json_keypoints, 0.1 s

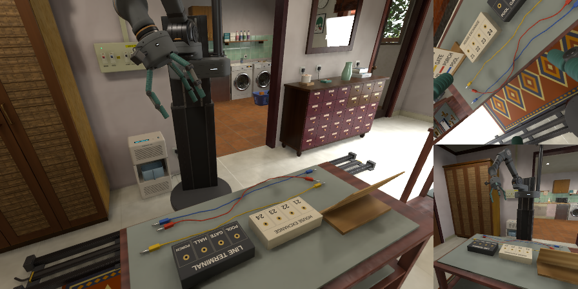R 574 -37 358, 24 41 -88, 23 -90 -36, 128. Base. Camera 1175 -50 521, -89 13 -44, 17 98 -4
{"arm": {"points": [544.4, -86.3, 463.4, 556.4, 30.1, 384.7, 590.7, -103.7, 331.4]}, "base": [0.0, 0.0, 0.000]}

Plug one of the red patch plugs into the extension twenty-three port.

{"arm": {"points": [555.1, -18.2, 466.8, 565.7, 103.8, 396.8, 610.6, -24.1, 337.3]}, "base": [-0.1, 0.2, 0.000]}
